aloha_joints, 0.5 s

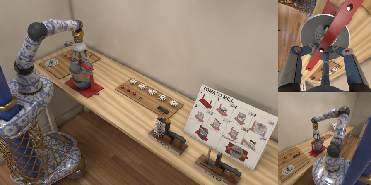R joints -76 -35 -92 116 -40 74 18, 328 -224 998, -12 -2 -99, 95 -30 -10, 20, tips 0 -26 147, 9 10 142, -9 10 142. Torso joints 510. Base. Camera -927 -1212 1987, 71 32 -63, 40 -91 0
[-1.320, -0.615, -1.602, 2.033, -0.691, 1.296, 0.319, 0.14, 0.000, -0.026, 0.147, 0.009, 0.010, 0.142, -0.009, 0.010, 0.142, 0.510, 0.000, 0.000, 0.000]

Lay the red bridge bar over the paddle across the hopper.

[-1.337, -0.623, -1.628, 2.052, -0.707, 1.268, 0.332, 0.04, 0.000, -0.010, 0.140, 0.008, -0.001, 0.139, -0.007, -0.001, 0.138, 0.510, 0.000, 0.000, 0.000]
